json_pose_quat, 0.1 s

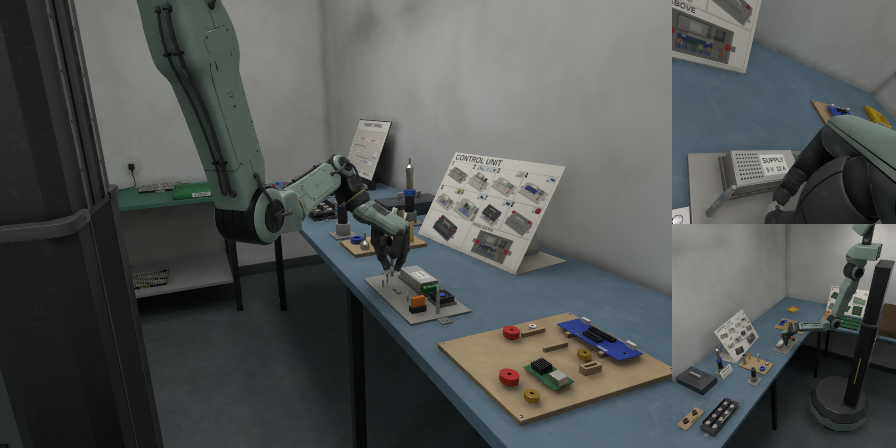R 482 277 861, 3 -3 -100, 77 -64 5, 0, tips 20 42 148, 22 69 150, 8 54 76, -14 52 67. Base. Camera 121 -662 1255, 22 93 -27, 97 -25 -5
{"arm": {"position": [0.482, 0.277, 0.861], "rotation": [0.022, 0.905, 0.426, 0.008], "gripper": 0.000, "thumb": [0.020, 0.042, 0.148], "index": [0.022, 0.069, 0.150], "middle": [0.008, 0.054, 0.076], "ring": [-0.014, 0.052, 0.067]}, "base": [0.000, 0.000, 0.000]}

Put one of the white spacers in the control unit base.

{"arm": {"position": [0.473, 0.289, 0.854], "rotation": [0.018, 0.908, 0.418, 0.006], "gripper": 0.001, "thumb": [0.023, 0.054, 0.144], "index": [0.024, 0.056, 0.146], "middle": [0.008, 0.054, 0.077], "ring": [-0.014, 0.052, 0.068]}}
